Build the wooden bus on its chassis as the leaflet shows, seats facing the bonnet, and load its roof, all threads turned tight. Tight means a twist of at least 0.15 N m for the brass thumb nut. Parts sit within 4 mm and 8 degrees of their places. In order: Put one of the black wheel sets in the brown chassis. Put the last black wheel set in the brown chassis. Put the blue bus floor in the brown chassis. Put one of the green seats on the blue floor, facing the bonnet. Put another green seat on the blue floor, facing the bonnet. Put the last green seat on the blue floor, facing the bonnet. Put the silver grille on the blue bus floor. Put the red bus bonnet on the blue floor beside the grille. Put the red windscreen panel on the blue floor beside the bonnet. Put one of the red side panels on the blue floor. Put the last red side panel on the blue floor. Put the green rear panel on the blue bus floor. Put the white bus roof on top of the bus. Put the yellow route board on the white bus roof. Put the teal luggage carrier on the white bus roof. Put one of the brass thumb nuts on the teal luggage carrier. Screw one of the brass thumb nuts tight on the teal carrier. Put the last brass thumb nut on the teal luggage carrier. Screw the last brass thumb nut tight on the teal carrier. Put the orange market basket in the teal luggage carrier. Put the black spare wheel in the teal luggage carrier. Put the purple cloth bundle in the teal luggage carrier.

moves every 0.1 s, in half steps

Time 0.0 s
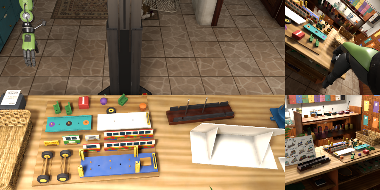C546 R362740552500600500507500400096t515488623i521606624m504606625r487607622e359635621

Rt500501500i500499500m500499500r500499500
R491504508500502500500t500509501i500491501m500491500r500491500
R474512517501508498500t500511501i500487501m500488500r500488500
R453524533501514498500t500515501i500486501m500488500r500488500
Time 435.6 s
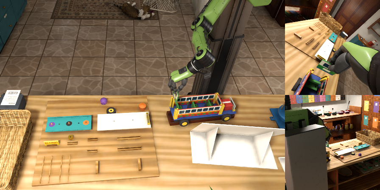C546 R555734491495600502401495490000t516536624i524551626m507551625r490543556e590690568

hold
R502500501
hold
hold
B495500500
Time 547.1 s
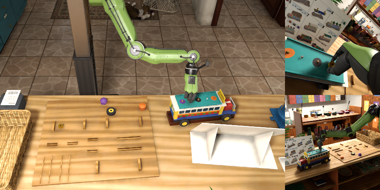C546 R576752495499600505495505400013t516528625i515566626m506545569r490542561e504706532

Rt493498500i505502500
Rt488502500i511498500
Rt485506500i514494500
Rt489508500i510493500
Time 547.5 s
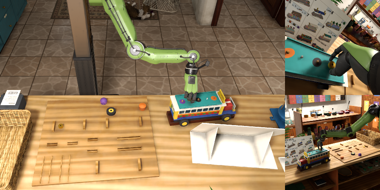C546 R576752495499600505495505400013t505528624i526566626m506545569r490542561e504706532

Rt498509500i503492499
Rt506512499i496489498
Rt510513498i493487496
Rt511509499i494492497
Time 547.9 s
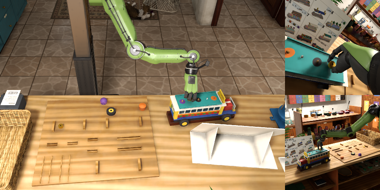C546 R576752495499600505495505400002t502535624i528557625m506545569r490542561e504706532

Rt511508499
Rt511508498
Rt511509498i495492497
Rt512510497i495492497
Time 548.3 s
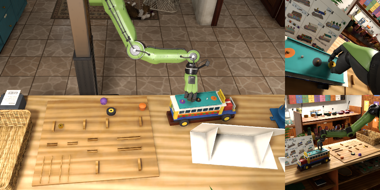C546 R576752495499600505495505400006t505532625i525559625m506545569r490542561e504706532

Rt512511496i494491496
Rt512512496i495490496
Rt510513496i495489496
Rt508514496
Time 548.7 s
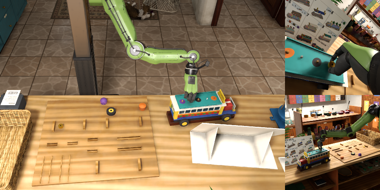C546 R576752495499600505495505400010t514529625i518563626m506545569r490542561e504706532

Rt502500499i497502500
Rt500497499i499505500
Rt499496499i500505500
Rt496497500i504503500
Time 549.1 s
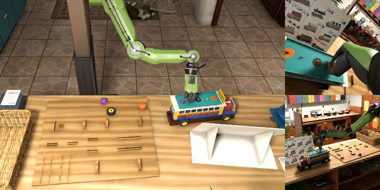C546 R576752495499600505495505400014t516527624i515567625m506545569r490542561e504706532

Rt490500500i509500500
Rt486505500i513496500
Rt487507500i513494500
Rt494508500i506492499
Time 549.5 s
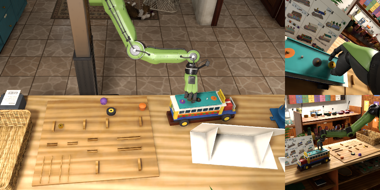C546 R576752495499600505495505400011t502529624i529565626m506545569r490542561e504706532

Rt503510500i499490499
Rt509513499i493487497
Rt512509500
Rt511508499
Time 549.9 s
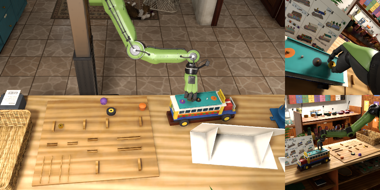C546 R576752495499600505495505400002t502535625i528558625m506545569r490542561e504706532

Ri496492497
Rt511509498i495492497
Rt511509497i493492496
Rt512510497i493492496
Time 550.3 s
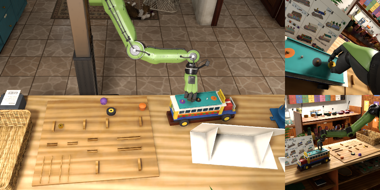C546 R576752495500600505495505400005t505532625i525560626m506545569r490542561e504706532

Rt512511496i494491496
Rt511512496i496489496
Rt510513496i497489497
Rt504500500i497501500
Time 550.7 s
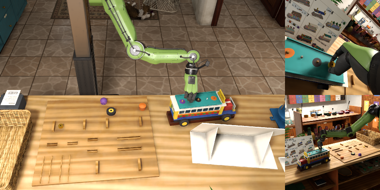C546 R576752495499600505495505400010t514529625i517564626m506545569r490542561e504706532

Rt502498500i498503500
Rt501496500i499505500
Rt498496500i501503500
Rt493499500i507501500
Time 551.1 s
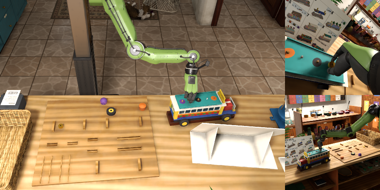C546 R576752495499600505495505400016t515526625i515568626m506545569r490542561e504706532

Rt487503500i512497500
Rt486507500i514494500
Rt491508499i509493499
Rt499509499i501491499
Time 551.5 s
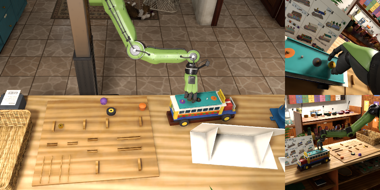C546 R576752495499600505495505400008t500531625i530563626m506545569r490542561e504706532

Rt507512498i495488497
Rt510512499i493487497
Rt511508499i495492497
Rt511508499i495492497
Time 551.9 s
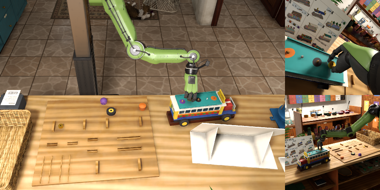C546 R576752495499600505495505400002t502535625i528558626m506545569r490542561e504706532

Rt511508498i495492496
Rt511509498i494492497
Rt512509497i494491496
Rt513510497i494491496
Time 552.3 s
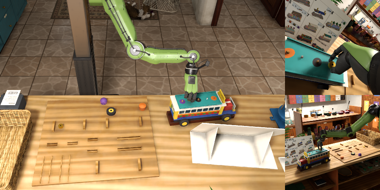C546 R576752495499600505495505400006t505532624i524561626m506545569r490542561e504706532

Ri495490496
Rt511513496i496489496
hold
Rt502499499i497502500
